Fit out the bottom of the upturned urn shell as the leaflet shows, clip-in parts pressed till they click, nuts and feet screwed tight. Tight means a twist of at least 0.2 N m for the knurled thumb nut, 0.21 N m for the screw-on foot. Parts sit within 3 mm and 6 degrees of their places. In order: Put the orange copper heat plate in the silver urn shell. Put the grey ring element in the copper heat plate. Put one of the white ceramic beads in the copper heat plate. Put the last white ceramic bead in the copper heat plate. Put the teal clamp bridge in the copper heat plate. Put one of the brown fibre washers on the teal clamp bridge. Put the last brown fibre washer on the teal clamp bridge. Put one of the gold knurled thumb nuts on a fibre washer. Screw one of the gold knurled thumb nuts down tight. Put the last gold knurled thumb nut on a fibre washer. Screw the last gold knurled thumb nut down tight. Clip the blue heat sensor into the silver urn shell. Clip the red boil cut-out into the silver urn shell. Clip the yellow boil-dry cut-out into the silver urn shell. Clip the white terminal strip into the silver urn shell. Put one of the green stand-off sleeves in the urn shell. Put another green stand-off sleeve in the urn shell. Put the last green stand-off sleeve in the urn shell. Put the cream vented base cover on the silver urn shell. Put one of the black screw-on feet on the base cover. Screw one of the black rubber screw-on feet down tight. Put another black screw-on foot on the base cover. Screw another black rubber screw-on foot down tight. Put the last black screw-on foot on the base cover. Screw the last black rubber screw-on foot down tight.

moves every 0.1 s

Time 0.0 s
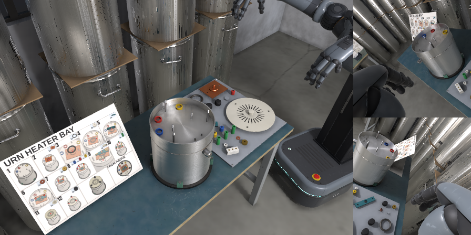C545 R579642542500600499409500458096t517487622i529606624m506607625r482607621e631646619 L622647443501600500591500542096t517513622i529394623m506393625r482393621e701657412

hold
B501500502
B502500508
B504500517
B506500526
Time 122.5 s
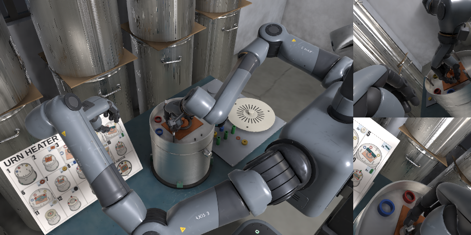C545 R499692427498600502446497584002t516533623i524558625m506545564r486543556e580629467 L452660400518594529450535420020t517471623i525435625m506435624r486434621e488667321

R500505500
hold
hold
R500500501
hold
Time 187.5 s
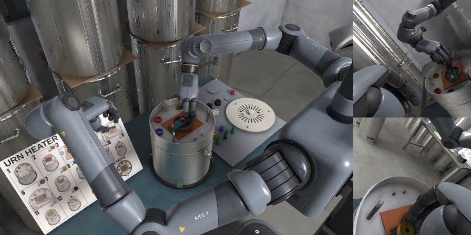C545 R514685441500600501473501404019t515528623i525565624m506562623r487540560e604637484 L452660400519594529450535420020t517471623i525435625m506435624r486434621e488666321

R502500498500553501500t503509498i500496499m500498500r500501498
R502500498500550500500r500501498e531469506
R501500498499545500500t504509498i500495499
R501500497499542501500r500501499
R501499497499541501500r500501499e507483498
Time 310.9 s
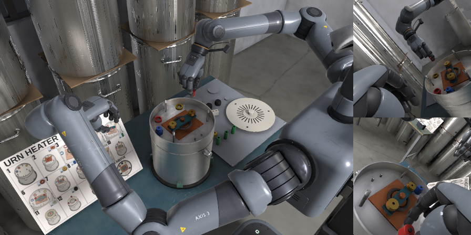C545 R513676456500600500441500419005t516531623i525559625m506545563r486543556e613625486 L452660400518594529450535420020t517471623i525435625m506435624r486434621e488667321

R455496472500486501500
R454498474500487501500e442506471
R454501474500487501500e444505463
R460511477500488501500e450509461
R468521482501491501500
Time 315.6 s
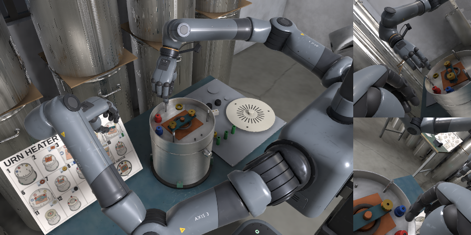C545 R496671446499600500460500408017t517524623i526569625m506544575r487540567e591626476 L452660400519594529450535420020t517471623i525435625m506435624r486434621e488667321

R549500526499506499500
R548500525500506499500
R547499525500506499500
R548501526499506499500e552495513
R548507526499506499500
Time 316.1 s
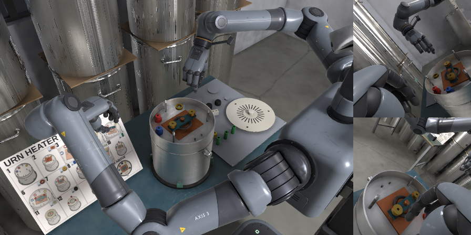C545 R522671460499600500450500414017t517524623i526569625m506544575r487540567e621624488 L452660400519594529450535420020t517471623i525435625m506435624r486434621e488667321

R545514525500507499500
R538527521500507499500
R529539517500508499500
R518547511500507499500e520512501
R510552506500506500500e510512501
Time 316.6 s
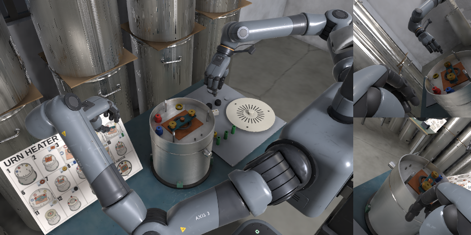C545 R541687470500600500438500421017t517524623i526569625m506544575r487540567e641628489 L452660400518594529450535420020t517471623i525435625m506435624r486434621e488666321

R505553503500506500500e503516502
R503554502500506500500e500518502
R502554502500506500500e497519502
R502553503500506500500e495521502
R502552502501506500500e495519501
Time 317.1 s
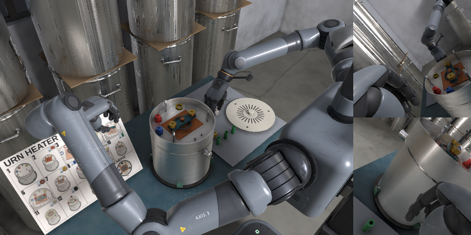C545 R542717471500600499430500429017t517524623i526569625m506544575r487540567e641638490 L452660400518594529450535420020t517471623i525435625m506435624r486434621e488666321

R502548502501506500500e495517501
R501536501500504501500
R501522501500503501500
R501511500
R500503500501500500500
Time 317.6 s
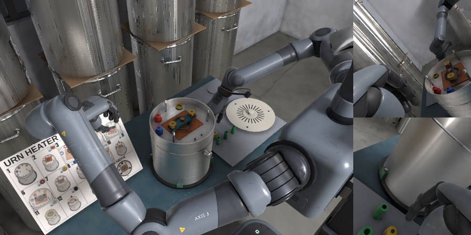C545 R543734472500600499425500434017t517524623i526569625m506544575r487540567e639645490 L452660400518594529450535420020t517471623i525435625m506435624r486434621e487667321

R500500500
hold
R500501500 Le502497499
R500506496
R501512492
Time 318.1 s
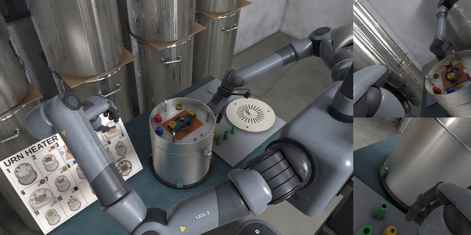C545 R543735471500600500425500434017t517524623i526569625m506544575r487540567e638645490 L452660400518594529450535420020t517471623i525435625m506435624r486434621e488666321

R502519492
R500521495
R500519497
R501515499
R500508500
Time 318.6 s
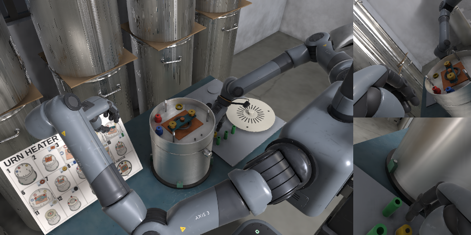C545 R543745468500600500425500434017t517524623i526569625m506544575r487540567e636650490 L452660400518594529450535420020t517471623i525435625m506435624r486434621e488666321

hold
hold
Rt500502500i500497500
Rt500504500i500495500
hold
Rt500504500i500495500
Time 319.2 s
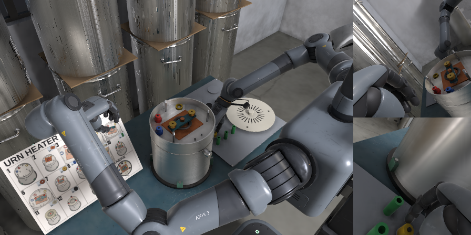C545 R543746468500600500425500434011t517527623i525565625m506544575r487540567e635651490 L452660400518594529450535420020t517471623i525435625m506435624r486434621e488666321

Rt500503500i500495500
Rt500503500i500495500
Rt500503500i500494500
Ri500496498
Rt501509498i499490496m500500497r500500498
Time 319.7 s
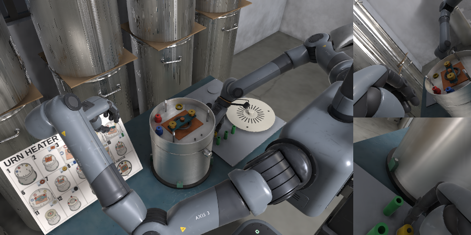C545 R543746468500600500425500434007t517528624i525560625m506544575r487540567e636651490 L452660400518594529450535420020t517471623i525435625m506435624r486434621e488666321

Rt502517495i499484493r500500497
Rt502518494m500500497
Rt503518494i499483493m500500497r500500497
Rm500500497r500500497
Rm500500497
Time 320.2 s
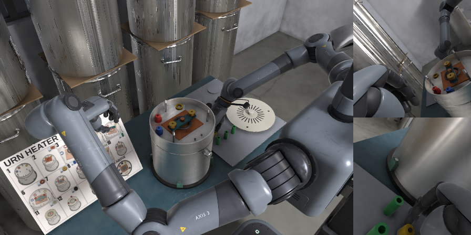C545 R543746468500600500425500434005t515531623i525559624m506544570r487540562e636651490 L452660400518594529450535420020t517471623i525435625m506435624r486434621e488666321

Rm500500497r500500497
R500498500
R500489500m500500497r500500497
R500478500500501500500
R496466502500503500500t505517495m500500497r500501498e505479502
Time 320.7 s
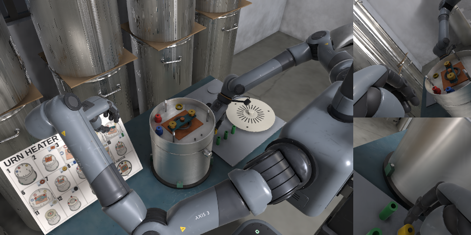C545 R543739469500600500424500435005t515531623i525559624m506544566r487540558e637648490 L452660400518594529450535420020t517471623i525435625m506435624r486434621e488666321

R492457506500506500500e506474502
R487452508500509500500e505476501
R484451509499512500500m500501499r500501499e502477500
R484449507500514500500e502475499
R486449503500514500500e505476498
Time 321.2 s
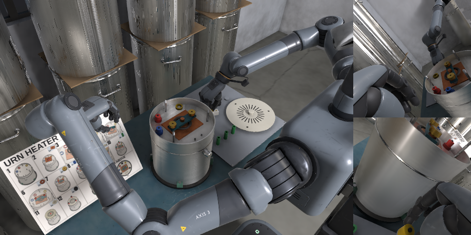C545 R536712473500600500412500452005t516531623i525559624m506545564r487542557e639634490 L452660400519594529450535420020t517471623i525435625m506435624r486434621e488666321

R488447497500514500500e504474496
R490446492500513500500
R492448488500513500500
R490449487499514500500
R481455485499515500500
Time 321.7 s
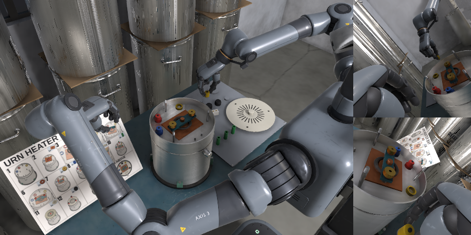C545 R529683468500600500403500477005t516531623i525559624m506545563r487542557e642621488 L452660400518594529450535420020t517471623i525435625m506435624r486434621e488666321

R470463482500516500500
R459478481500516500500e458488497
R452492481500514500500
R455509483500512500500
R464522487500510500500
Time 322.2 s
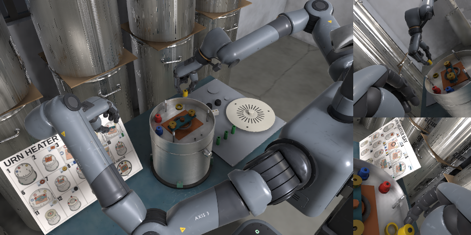C545 R507678458501600500400501503005t516531623i525559624m506545563r487542557e620617486 L452660400518594529450535420020t517471623i525435625m506435624r486434621e488666321

R480525493500506501500
R494521498
R500513500t506517495r500501500
hold
hold
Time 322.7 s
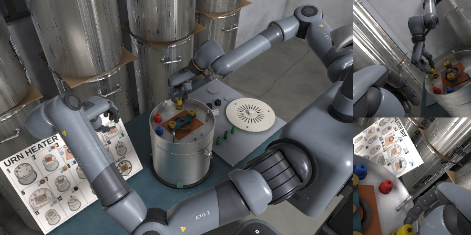C545 R503685457500600500400500507006t517530623i525559624m506545563r486543557e613622486 L452660400518594529450535420020t517471623i525435625m506435624r486434621e488666321

hold
R500501500
R501503501
R501505501
R501506501
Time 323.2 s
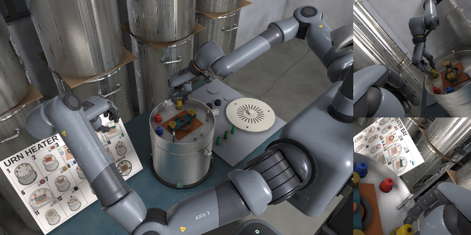C545 R503687457500600500400500506006t518530623i525559624m506545563r486543557e613623486 L452660400518594529450535420020t517471623i525435625m506435624r486434621e488666321

R500506501
R500505500
R500505500
R500506500
R500506500e498499499
